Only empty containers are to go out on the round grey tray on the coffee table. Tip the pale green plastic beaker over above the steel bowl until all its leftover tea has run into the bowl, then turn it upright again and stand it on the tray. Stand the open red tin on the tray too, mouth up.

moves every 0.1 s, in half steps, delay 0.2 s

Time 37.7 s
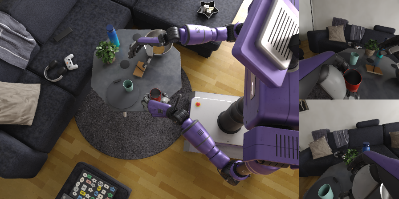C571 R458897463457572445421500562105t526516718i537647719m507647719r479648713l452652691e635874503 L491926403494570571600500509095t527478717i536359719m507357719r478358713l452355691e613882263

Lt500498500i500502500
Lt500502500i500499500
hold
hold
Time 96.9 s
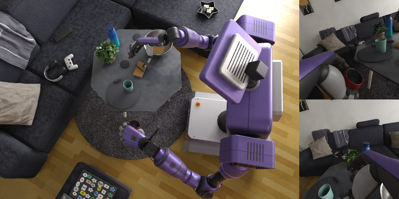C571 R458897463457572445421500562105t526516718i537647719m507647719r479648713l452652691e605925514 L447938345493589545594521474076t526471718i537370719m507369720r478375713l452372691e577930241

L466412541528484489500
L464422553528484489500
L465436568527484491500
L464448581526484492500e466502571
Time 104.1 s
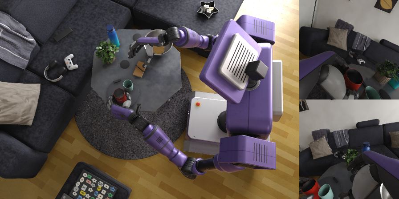C571 R458897463457572445421500562105t526516718i537647719m507647719r479648713l452652691e605925514 L423926403489550586599500513076t526471718i537370719m507369719r478375713l452372691e555928270

hold
hold
hold
hold
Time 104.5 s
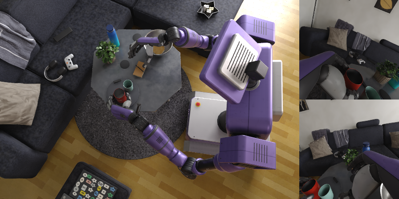C571 R458897463457572445421500562105t526516718i537647719m507647719r479648713l452652691e605925514 L423926403489550586599500513076t526471718i537370719m507369719r478375713l452372691e555928270

hold
L502498501t501486499i500508499m500505499
Lt500498500i500501500m500501500
Lt500501500i500499500m500499500r500499500l500499500
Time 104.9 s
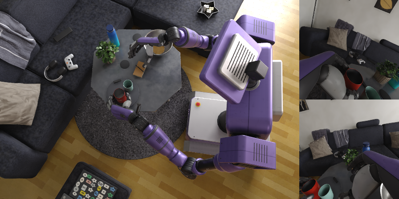C571 R458897463457572445421500562105t526516718i537647719m507647719r479648713l452652691e605925514 L423926403489550586599500513076t526472718i537370719m507369719r478375713l452372691e555928270

Lt500502500i500497500m500497500r500497500l500497500
Lt500503500i500496500m500496500r500495500l500495500
Lt500505500i500493500m500493500r500491500l500491500
Lt500503500i500493500r500487500l500488500
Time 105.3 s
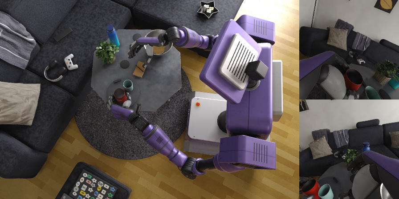C571 R458897463457572445421500562105t526516718i537647719m507647719r479648713l452652691e605925514 L423926403489550586599500513082t526474718i537367720m507366720r478372713l452369691e555928270

Lt500501500i500496500l500490500
Lt500499500
hold
L503494499t500505500i500494500m500494500r500494500l500494500
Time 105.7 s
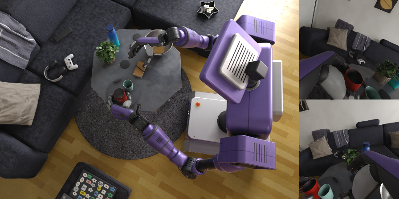C571 R458897463457572445421500562105t526516718i537647719m507647719r479648713l452652691e605925514 L423926403489550586599500513091t526477718i537361720m507360720r478359713l452356691e555928270

L503488492t500513500i500486500m500486500r500486500l501490501
L504480482t500514500i500486500m500486500r500486500l501491500
L506472472
L507460464l500496499
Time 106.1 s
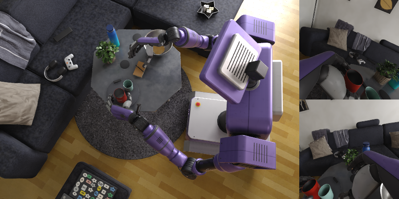C571 R458897463457572445421500562105t526516718i537647719m507647719r479648713l452652691e605925514 L423924401488550586599500513114t526488718i537348720m507348720r478347713l452346691e555928269

L507442451l499496499
L508428443e477478447
L507420445e469472446
L507414451
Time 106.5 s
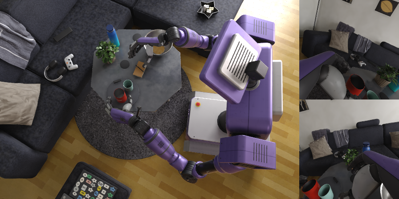C571 R458897463457572445421500562105t526516718i537647719m507647719r479648713l452652691e605925514 L424912390487550586599500515121t526492718i537346720m507345720r478344713l452341690e554926261

L507410458
L507412464
L506422472
L504438478
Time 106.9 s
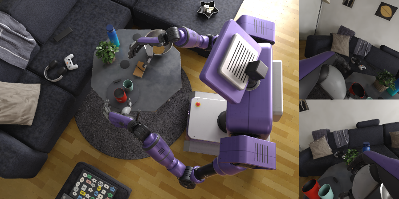C571 R458897463457572445421500562105t526516718i537647719m507647719r479648713l452652691e605925514 L426894381487550586599500514121t526492718i537346720m507345720r478344713l452341690e548921254

L503458486
L503474492
hold
hold
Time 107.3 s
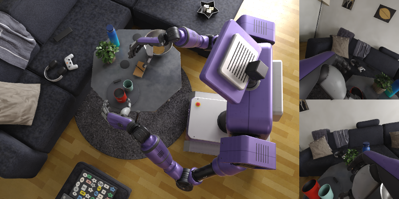C571 R458897463457572445421500562105t526516718i537647719m507647719r479648713l452652691e605925514 L426885377488551585599500514121t526492718i537346720m507345720r478344713l452341690e544918251

hold
hold
hold
hold
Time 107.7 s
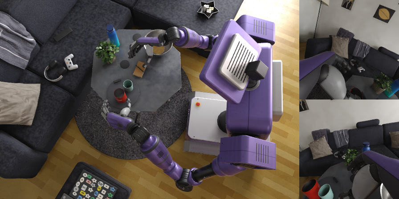C571 R458897463457572445421500562105t526516718i537647719m507647719r479648713l452652691e605925514 L426884377489550586599500513121t526492718i537346720m507345720r478344713l452341690e544918251

hold
hold
hold
hold
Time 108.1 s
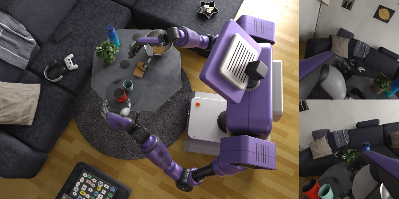C571 R458897463457572445421500562105t526516718i537647719m507647719r479648713l452652691e605925514 L426884377489550586599500513121t526492718i537346720m507345720r478344713l452341690e544918251

hold
hold
hold
hold
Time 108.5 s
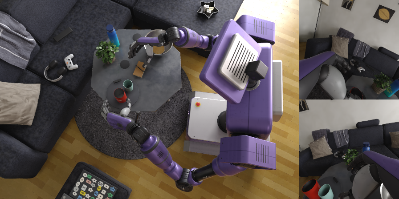C571 R458897463457572445421500562105t526516718i537647719m507647719r479648713l452652691e605925514 L426884377489550586599500513121t526492718i537346720m507345720r478344713l452341690e544918251

hold
hold
hold
hold
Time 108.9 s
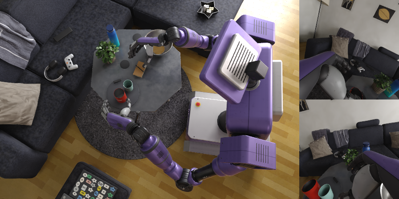C571 R458897463457572445421500562105t526516718i537647719m507647719r479648713l452652691e605925514 L426884377489550586599500513121t526492718i537346720m507345720r478344713l452341690e544918251

hold
hold
hold
hold
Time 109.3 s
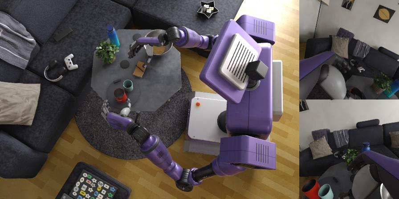C571 R458897463457572445421500562105t526516718i537647719m507647719r479648713l452652691e605925514 L426884377489550586599500513121t526492718i537346720m507345720r478344713l452341690e544918251

done
